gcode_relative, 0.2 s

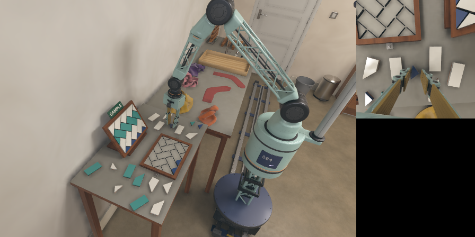R 96 -675 33, 0 0 -100, -20 -98 0, 38. Base. Camera 1214 -274 1084, -73 -23 -65, -38 92 10

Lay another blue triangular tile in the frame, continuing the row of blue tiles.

G91 G1 X-0.1 Y0.3 Z-1.7
